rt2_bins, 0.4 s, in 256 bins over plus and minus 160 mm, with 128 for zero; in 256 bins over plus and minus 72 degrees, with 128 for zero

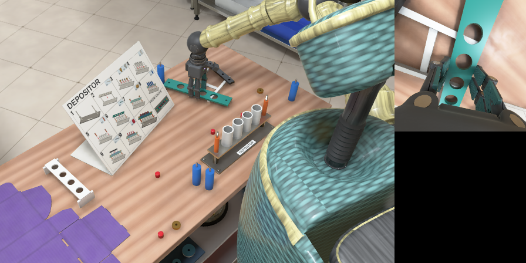R 881 -129 31, 0 -1 -100, -63 78 -1, 52. Base. Camera -257 457 1106, 62 -32 -72, -45 -90 2

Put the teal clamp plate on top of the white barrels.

0 126 127 158 128 128 129 159 128 128 128
